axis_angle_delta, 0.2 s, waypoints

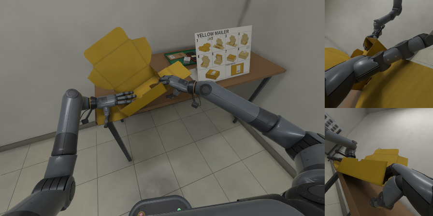R 607 -76 838, 36 55 -75, 40 64 66, 52, tips 17 13 123, 27 81 125, 6 81 125, -16 82 121. L 609 155 737, 28 -49 -83, -5 85 -52, 96, tips 123 0 32, 33 -143 97, 6 -155 100, -22 -145 96. Base. Head -7 49. Camera 124 -11 1259, 66 -8 -75, -12 -99 0

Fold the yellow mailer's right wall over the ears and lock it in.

right position: 0.4 0.5 -0.3; rotation: -0.16 0.14 0.98 8.7; gripper: 5.2; thumb: 0.0 0.0 0.0; index: 0.0 0.0 0.0; middle: 0.0 0.0 0.0; ring: 0.0 -0.3 0.1
left position: 0.0 0.2 -1.5; rotation: -0.40 -0.89 -0.21 1.4; gripper: 9.6; thumb: 0.0 0.0 0.0; index: 0.1 -0.4 -0.6; middle: 0.0 -0.2 -0.2; ring: 0.0 0.1 0.1
